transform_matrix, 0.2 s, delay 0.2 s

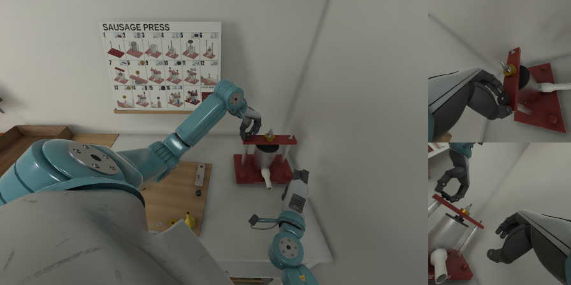R 497 129 157, 77 34 -54, 55 6 83, 40, tips 15 19 124, 21 74 125, 4 74 125. L 539 351 199, 0 0 -100, -100 8 0, 37, tips 16 -21 125, 24 -73 125, 7 -73 125. Base. Head 47 42. Camera 91 61 627, 50 54 -67, 74 -68 0
right matrix: -0.316 0.553 0.771 0.497 0.938 0.061 0.341 0.129 0.142 0.831 -0.538 0.157; gripper: 0.040; thumb: 0.015 0.019 0.124; index: 0.021 0.074 0.125; middle: 0.004 0.074 0.125
left matrix: -0.076 -0.997 -0.005 0.539 -0.997 0.076 -0.002 0.351 0.003 0.004 -1.000 0.199; gripper: 0.037; thumb: 0.016 -0.021 0.125; index: 0.024 -0.073 0.125; middle: 0.007 -0.073 0.125
base: 0.000 0.000 0.000
head: 0.827 0.739

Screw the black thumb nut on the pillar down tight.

right matrix: -0.316 0.553 0.771 0.498 0.938 0.061 0.341 0.129 0.142 0.831 -0.538 0.157
left matrix: 0.535 -0.845 -0.008 0.539 -0.845 -0.535 -0.002 0.350 -0.002 0.008 -1.000 0.199; gripper: 0.029; thumb: 0.015 -0.029 0.125; index: 0.024 -0.068 0.126; middle: 0.007 -0.067 0.125
